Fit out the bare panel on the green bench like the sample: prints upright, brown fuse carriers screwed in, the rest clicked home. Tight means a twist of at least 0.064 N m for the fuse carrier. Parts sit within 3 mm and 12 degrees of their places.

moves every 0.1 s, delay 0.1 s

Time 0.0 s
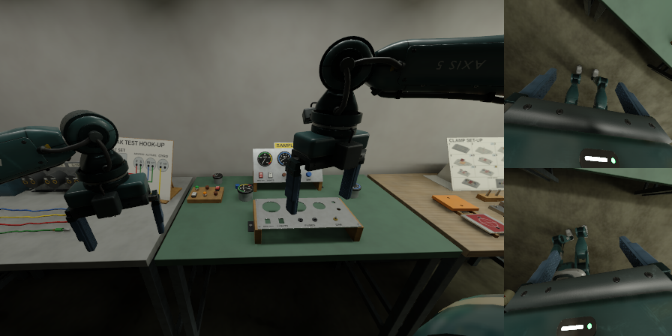C525 R531549321500600501593500538110e601499292 L439571321500600500593501538110e392530263 E478525

hold
B502499498
B508496494
B516492488
B525487482
B533482476
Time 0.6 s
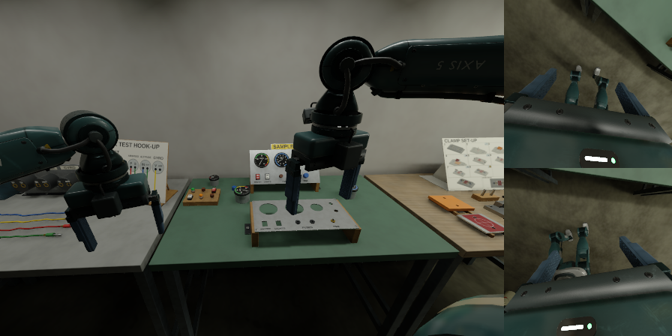C525 R531549321500600501593500538110e600499292 L439571321500600500593500538110e391530262 E478525

B540478471
B546475466
B551472462
B555469459
B559466456
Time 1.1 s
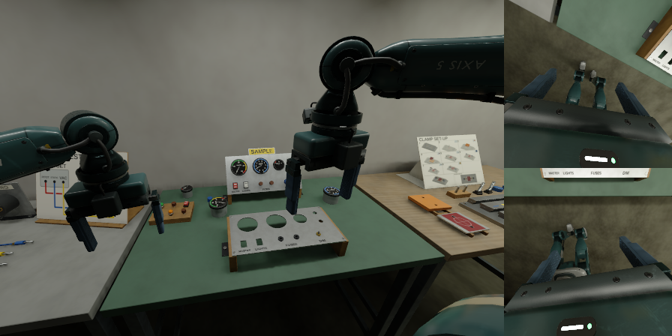C525 R531549321500600501593500538110e600499290 L439571321500600500593500538110e391530259 E478525

B562465454
B564464452
B564464452
B563465453
B561465454
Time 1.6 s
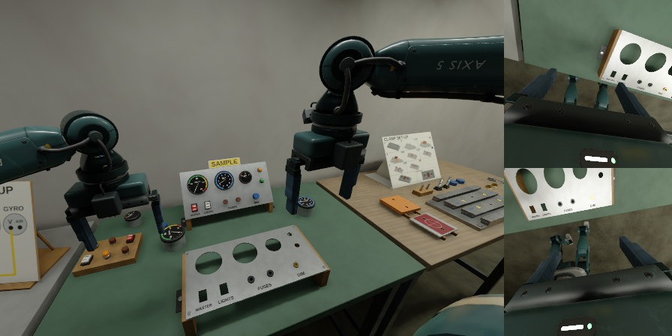C525 R531549321500600501593500538110e599499290 L439571321500600499593501538110e391530258 E478525

B558467456
B554469459
B550473463
B545476467
B538480472
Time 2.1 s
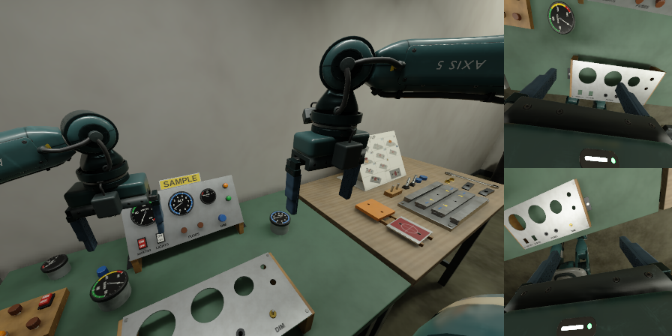C525 R531549321499600501593500538110e600499290 L439571321499600499593501538110e391530259 E478525

B531483477
B523487483
B514492489
B506497495
hold
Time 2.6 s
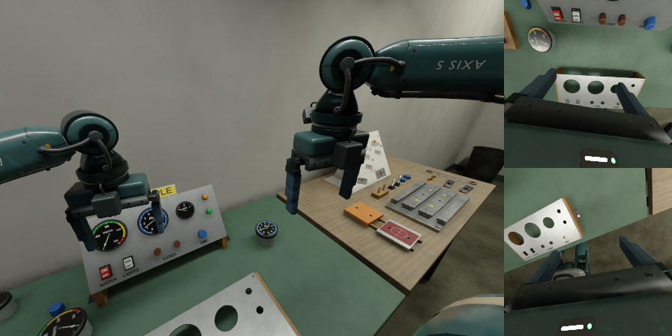C525 R531549321499600501593500538110e600499291 L438571321499600499593501538110e391530262 E478525

hold
hold
hold
E501501
E516511
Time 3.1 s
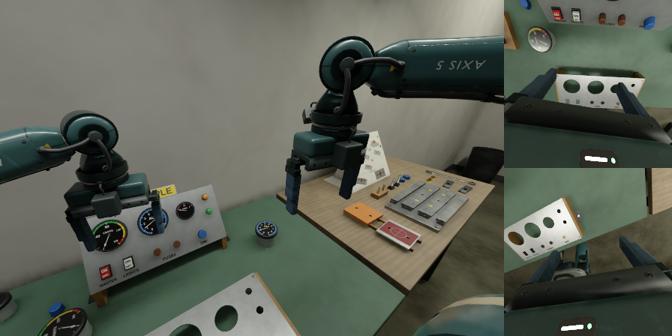C525 R531549321500600501593500538110e601499292 L439571321500600500593501538110e392530263 E478525

E543530
E571549
E583557
E572550
hold
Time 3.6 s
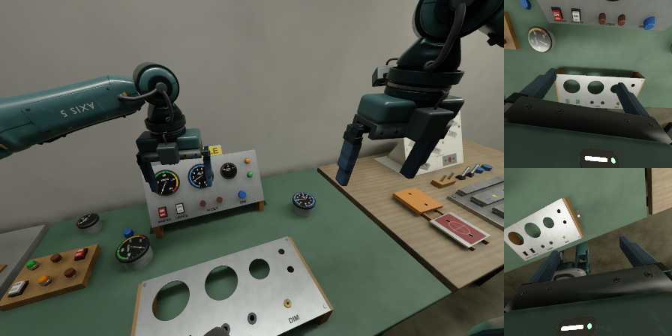C536 R555545311500600501599500511110e614495264 L466567336499600500599501511110e405526293 E493535

hold
hold
hold
hold
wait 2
L493506500500490500489
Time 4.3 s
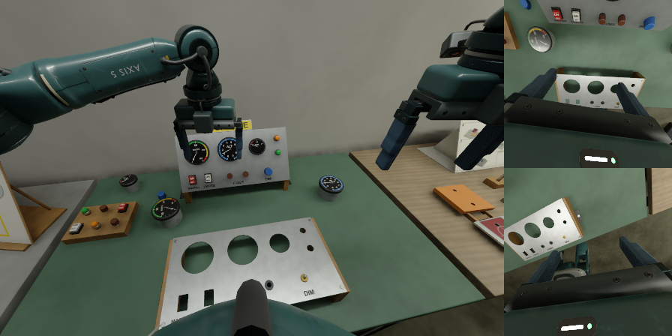C540 R564543305500600501600500500110e618493251 L479565340499600500600501500110e413524304 E500540

L485513500500478500500
L474522501500464500500
L465529501500454500500
L460535501500450500500
L458537501500450500500
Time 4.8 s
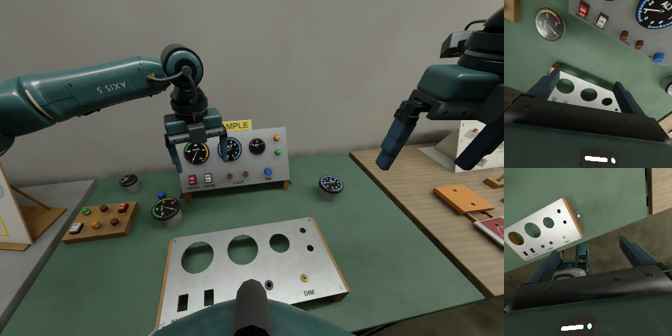C540 R564543305500600501600500500110e618493251 L469573340499600500589501545099e405528300 E500540

L456539502500449500500e470515480
L457540502500448500500e473515480
L459540501500449500500e476514480
L460541501500449500500
L464541501500449500500
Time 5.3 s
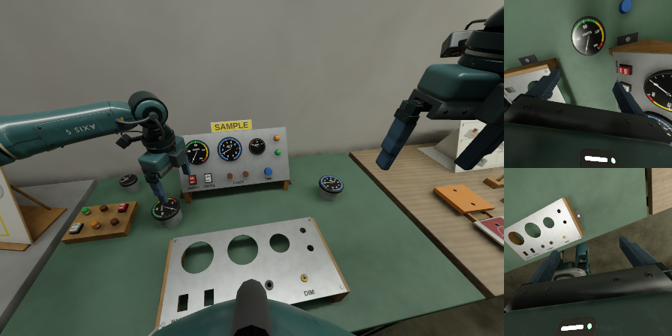C540 R564543305500600501600500500110e618493251 L447593341500600500519500598099e391536291 E500540

L470538501500450500500
L479531501500459500500
L489521500500470500500
L496511500500484500500
hold
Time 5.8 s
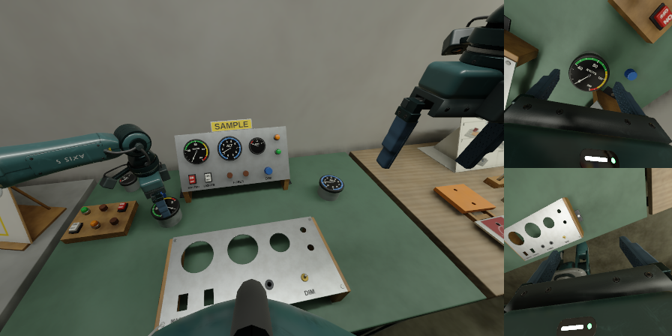C540 R564542305500600501600500500110e618493251 L434610342500600499445501583099e385543285 E500540

hold
hold
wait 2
R501500500
R503499502500502501500
R507499504501504502500e504501495
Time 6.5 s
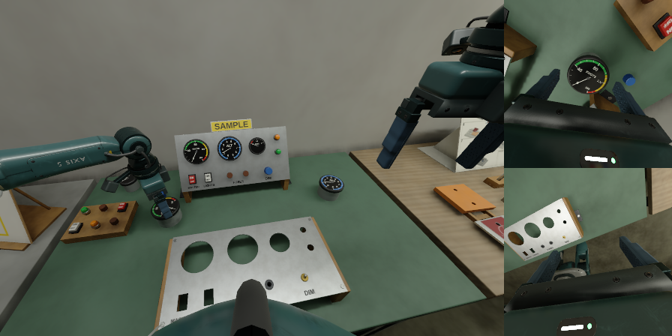C540 R565542305500600501600500500110e618493251 L433611342500600500441500581099e385543285 E500540

R511498505502505503500e506503492
R515498506502507504500e508506490
R519498507502509505500e510510489
R523498509503510505500e511512487
R527499510503512506500e512514485
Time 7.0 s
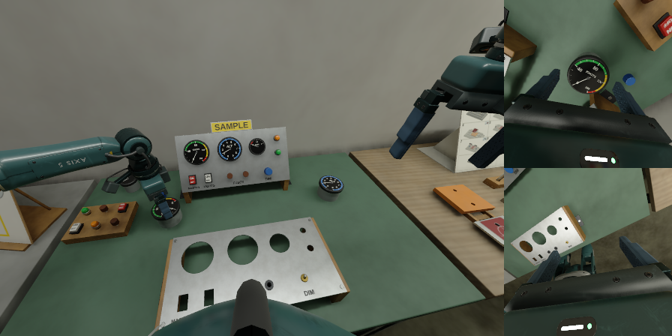C540 R572542308493600504599507488110e621496247 L433612342500600500441500581099e385543285 E500540

R530501510503513508500e513518484
R532503510503514509500e514521483
R534507509503514510500e514524484
R535511509502514510500e514527486 L500500500
R535515509502514511500e513530488
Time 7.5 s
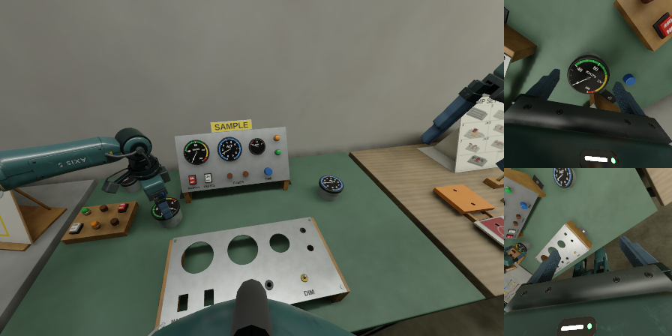C540 R588544313479597513591524465110e628507239 L433612342500600500441500581099e385543285 E500540

R534520510501514512500e512533491
R531526511500513513500e511536495
R527532512499512513500e510540499
R521536514498511512500e508541503
R514540516497509512500e506541509
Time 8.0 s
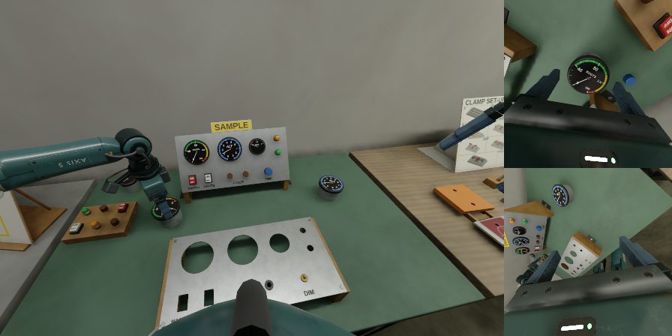C540 R605557318461590520572543446110e634525235 L433612342500600500441500581099e385544285 E500540

R506543517496506511500
R498546520495504511500e500538520 Le499500500
R490546522494503509500e497536525
R482545524494501507500e494532529
R476543525494499505500e491528534
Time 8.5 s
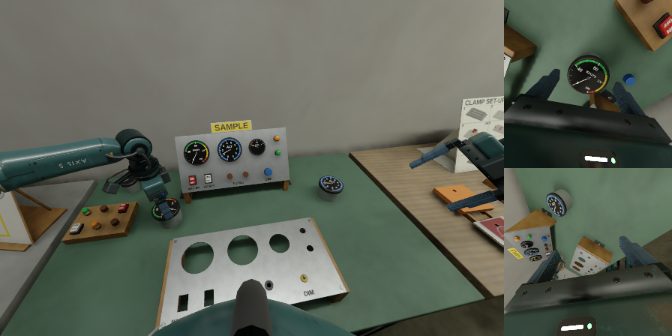C540 R604580329446582517558551436110e635545244 L433612342500600500441500581099e385544285 E500540

R471541525494497503500e489521535
R467537525494495500500e486517538
R465533524495494498500e484512539
R465529524496493495500e482506539
R467524523497493493500e480502540
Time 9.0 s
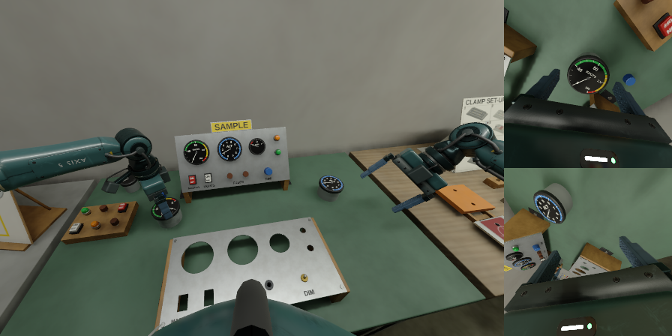C540 R588599342444582504562545436110e628556263 L433612342500600500441500581099e385544285 E500540

R469519522497492491500e479495538
R473516521498492490500e478491537
R477511521500493488500e478488534
R482508520501493487500e478487530
R487503519501494487500e479484526
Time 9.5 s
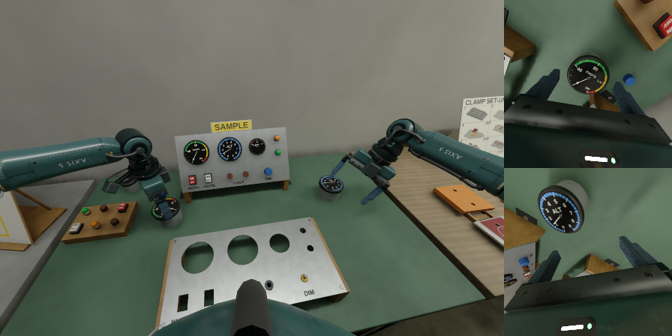C540 R574608353460591494577530444110e617554283 L433612342500600500441500581099e385544285 E500540

R491500518502494486500e479481525
R495497518503495486500e480481522
R498495518503496487500e481482518
R500493517503496488500e483482514
R501492515504497489500e486483512
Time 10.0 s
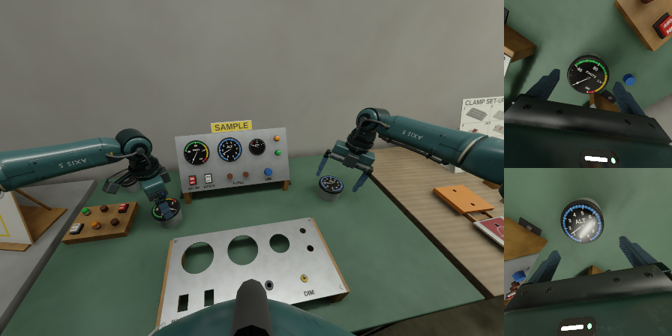C540 R570607363483598495587512452110e606545295 L433612342500600500441500581099e385544285 E500540

R502491513503498490500e487486509
R503491511503498492500e489488508
R503494508502498494500e492492505
R502495506502499495500e494493504
R501497504e496494502
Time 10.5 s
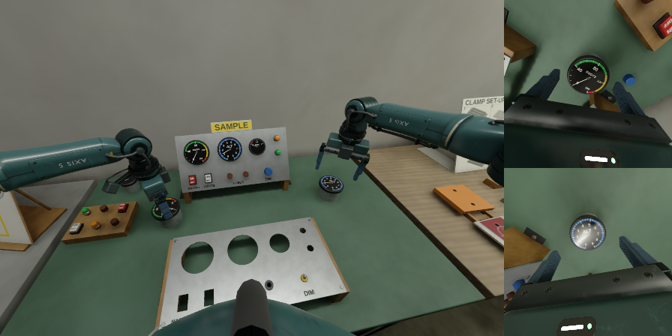C540 R572602369498600499590501456110e600537300 L433612342500600500441500581099e385543285 E500540

Re498496501
hold
hold
hold
R501507500500500500487
R501515500
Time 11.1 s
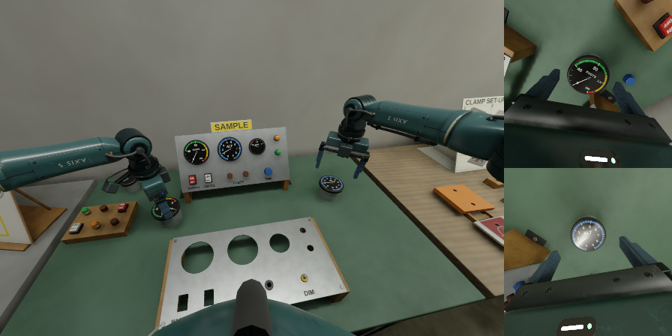C540 R572602369500600500590500456110e599536300 L433612342500600500441500581099e385544285 E500540

R501523500
R500526500
R500525500
R500522500501500500500
R500515500
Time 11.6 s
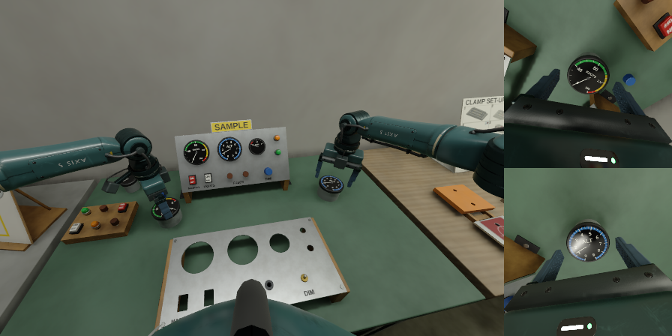C540 R572614369500600500590500456097e598541301 L433612342500600500441500581099e385544285 E500540

R500510500
hold
hold
R500500500
R500500500500500500460
R500500500500500500460
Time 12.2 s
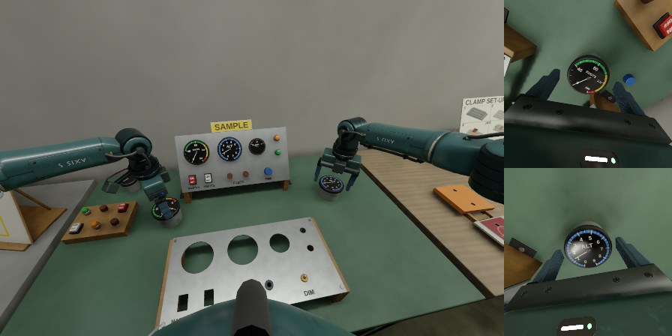C540 R572617369500600501590500456097e598544301 L433612342500600500441500581099e385544285 E500540

R500500500500500500460
R500500499500500500460
R500500499500500500490
R500500500500500500490
R500500500500500500490
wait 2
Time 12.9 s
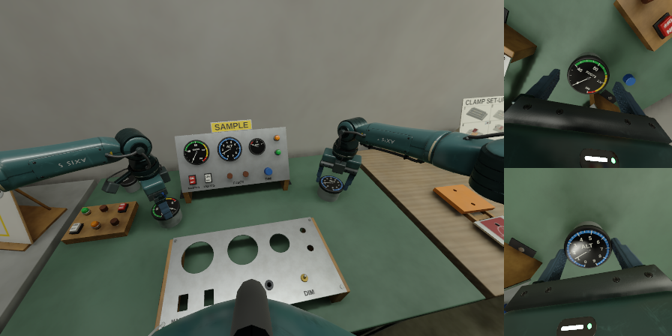C540 R572617369500600501590500456083e598544301 L433612342500600500441500581099e385544285 E500540

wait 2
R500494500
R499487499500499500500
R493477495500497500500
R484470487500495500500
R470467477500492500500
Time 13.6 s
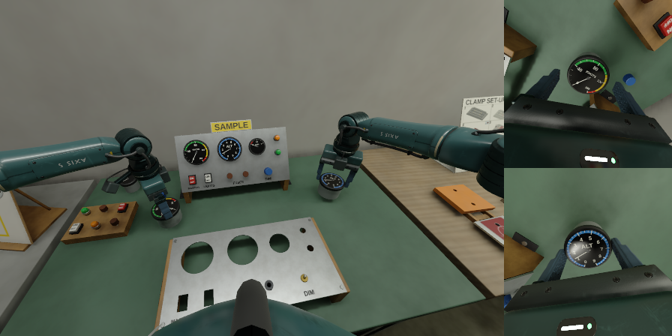C540 R570611368500600500591500459083e599541300 L433612342500600500441500581099e385544285 E500540

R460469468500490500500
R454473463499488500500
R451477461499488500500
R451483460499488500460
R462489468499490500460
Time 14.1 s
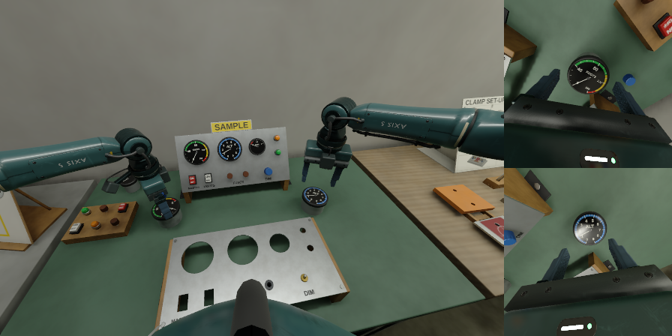C540 R549597350501600501597500477073e602533298 L433612342500600500441500581099e385544285 E500540

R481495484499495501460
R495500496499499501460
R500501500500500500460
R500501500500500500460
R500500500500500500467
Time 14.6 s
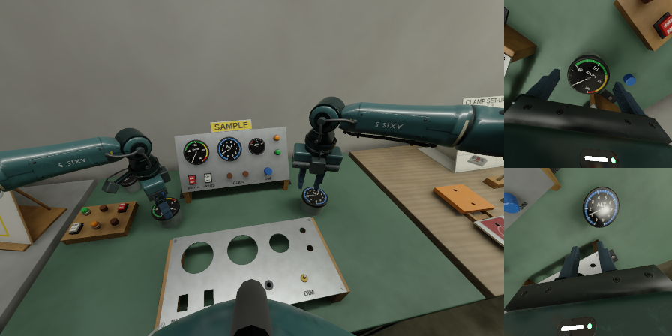C540 R541595344500600500599500483028e600531299 L433612342500600500441500581099e385544285 E500540

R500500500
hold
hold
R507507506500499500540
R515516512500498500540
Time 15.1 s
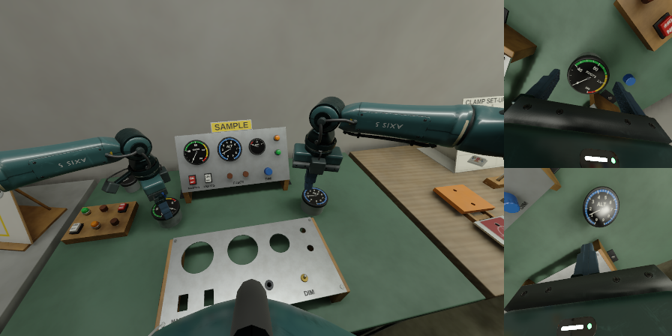C540 R541595344500600500599500484000e600531299 L433612342500600500441500581099e385544285 E500540

R524527519500497500540
R527533523500497500540
R522532519500497500540
R514525512500497500540
R506514505500498500540
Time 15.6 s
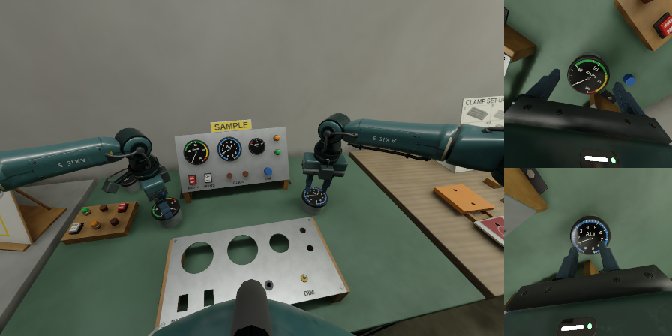C540 R552610354500600500599500488044e601538299 L433612342500600500441500581099e385544285 E500540

R502505501500500500540
R500500500501500500540
R500499500501500500533
hold
hold
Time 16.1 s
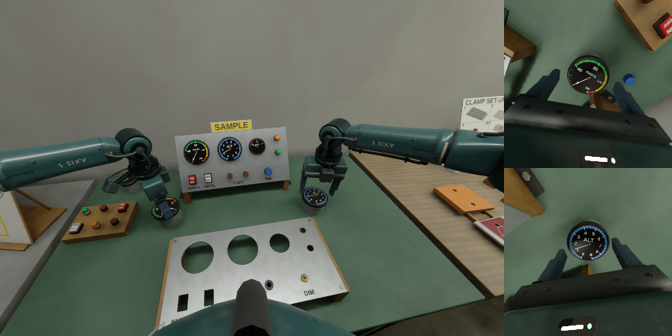C540 R553612354500600500599500489089e601540299 L433612342500600500441500581099e385544285 E500540

hold
R500506500
R500511500
R500513500
R500511500
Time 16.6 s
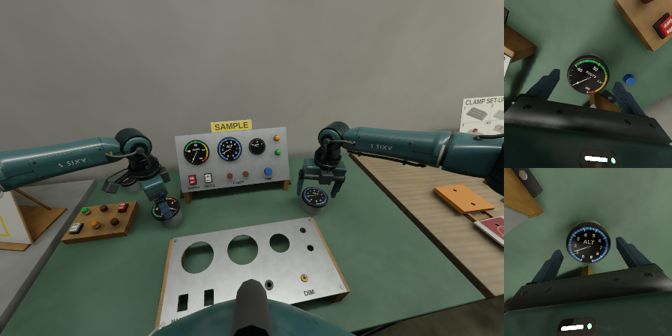C540 R553615354500600500599500489099e601541299 L433612342500600500441500581099e385544285 E500540

R500508499499500500497
R500505500
R500502500500500500500
hold
hold
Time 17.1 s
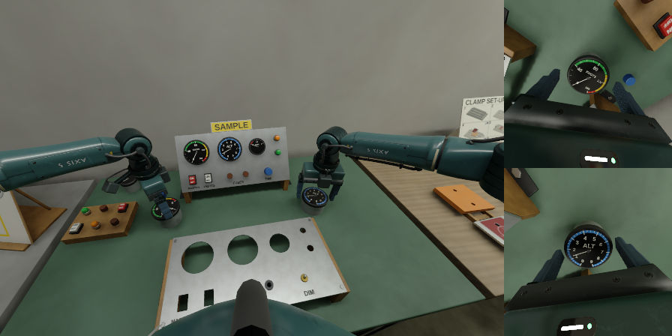C540 R553618354500600500599500489096e600543300 L433612342500600500441500581099e385544285 E500540

R500499500500500500460
R500499500500500500460
R500500500500500500460
R500500500500500500490
R500500500500500500490
R500500500500500500490
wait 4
R500489500
